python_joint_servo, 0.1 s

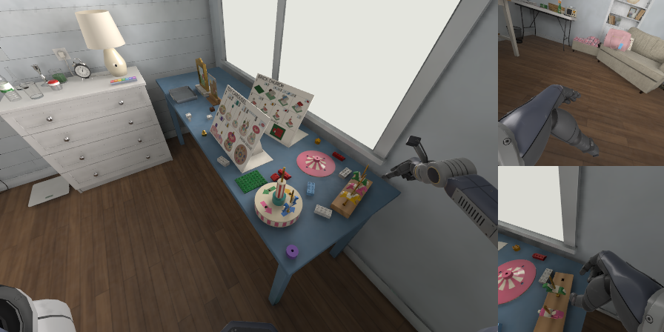R joints 69 73 -88 68 55 -42 70, 624 -488 950, 39 31 -86, 62 -78 0, 26, tips 15 18 124, 15 76 125, 7 43 74, -10 41 66, -21 39 59. L joints -42 -38 2 67 -28 -84 -134, 45 437 630, 38 67 -64, 87 -49 0, 96, tips 15 12 123, 21 -106 124, 4 -106 125, -13 -107 122, -28 -104 102. Torso joints 606. Base. Head 3 45. Camera 110 1 1470, 71 4 -71, 5 -100 0
right.servo_j([1.210, 1.281, -1.538, 1.194, 0.961, -0.739, 1.228])
right.gripper.move(0.026)
right.move_thumb(0.015, 0.018, 0.124)
right.move_index(0.015, 0.076, 0.125)
right.move_middle(0.007, 0.043, 0.074)
right.move_ring(-0.010, 0.041, 0.066)
right.move_little(-0.021, 0.039, 0.059)
left.servo_j([-0.735, -0.655, 0.027, 1.178, -0.491, -1.472, -2.335])
left.gripper.move(0.096)
left.move_thumb(0.015, 0.012, 0.123)
left.move_index(0.021, -0.106, 0.124)
left.move_middle(0.004, -0.106, 0.125)
left.move_ring(-0.013, -0.107, 0.122)
left.move_little(-0.028, -0.104, 0.102)
torso.move(0.606)
base.move(0.000, 0.000, 0.000)
head.move(0.054, 0.785)

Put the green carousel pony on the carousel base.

right.servo_j([1.205, 1.282, -1.538, 1.194, 0.955, -0.741, 1.235])
left.servo_j([-0.738, -0.653, 0.034, 1.175, -0.488, -1.468, -2.340])
base.move(-0.017, -0.026, 0.056)
